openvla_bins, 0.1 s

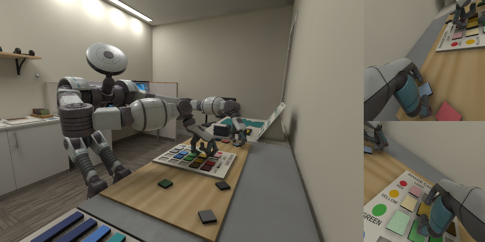R 105 176 877, -3 98 20, 88 12 -45, 19, tips 25 30 134, 26 84 135, 9 56 79. L 352 144 1113, -3 98 19, -33 -19 93, 26, tips 24 -26 134, 25 -90 135, 9 -55 92. Base. Camera 368, 3 -98 -19

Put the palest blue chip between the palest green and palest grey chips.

128 129 128 128 128 128 9 128 128 128 128 128 128 128 128 128 128 130 128 128 128 128 56 128 128 128 128 128 128 128 128 128 128 128 128
